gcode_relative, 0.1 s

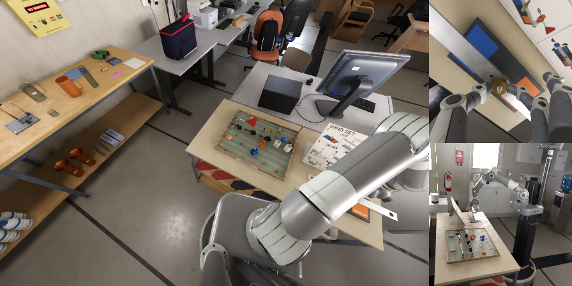R 382 -520 100, 0 1 -100, 46 -89 0, 27, tips 0 -28 176, 30 95 176, 0 22 178, -30 95 176. Base. Camera 6 173 924, 52 14 -85, 25 -97 0

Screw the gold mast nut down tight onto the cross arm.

G91 G1 X-0.2 Y-0.1 Z0.8 A0.1 B0.0 C-11.5 S12.2
